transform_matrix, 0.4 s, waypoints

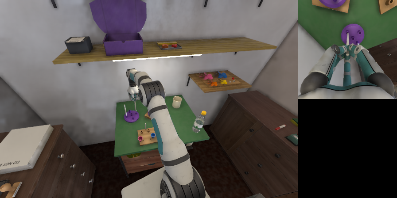R 755 -47 1015, 0 0 -100, 11 99 0, 5, tips 0 -9 147, 9 -3 148, 6 9 146, -7 9 147, -10 -2 148. Base. Camera 21 151 1669, 69 -31 -66, -42 -91 0
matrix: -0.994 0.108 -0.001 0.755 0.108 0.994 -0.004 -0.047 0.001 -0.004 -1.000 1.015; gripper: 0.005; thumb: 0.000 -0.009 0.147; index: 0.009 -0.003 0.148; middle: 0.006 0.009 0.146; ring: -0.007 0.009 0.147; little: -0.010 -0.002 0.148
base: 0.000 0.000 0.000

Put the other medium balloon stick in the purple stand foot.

matrix: -0.994 0.108 -0.001 0.759 0.108 0.994 -0.004 -0.047 0.001 -0.004 -1.000 1.007; gripper: 0.000; thumb: 0.000 0.001 0.142; index: -0.007 0.002 0.138; middle: -0.001 -0.001 0.139; ring: 0.002 -0.002 0.139; little: 0.006 0.000 0.138
